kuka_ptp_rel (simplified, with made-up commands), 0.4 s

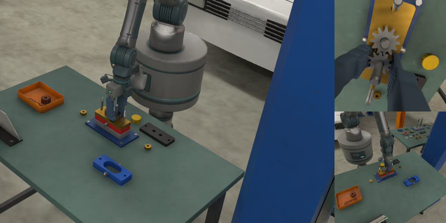R joints -30 36 119 1 24 -73, 437 237 83, 1 1 -100, -98 -20 -1, 31. Torso joints 244. Base. Camera 1369 1477 1170, -57 -60 -56, -77 62 12

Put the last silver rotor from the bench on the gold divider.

PTP_REL {A1 -0.04, A2 0.06, A3 -0.28, A4 -0.06, A5 0.38, A6 0.11}
GRIP(52.5)
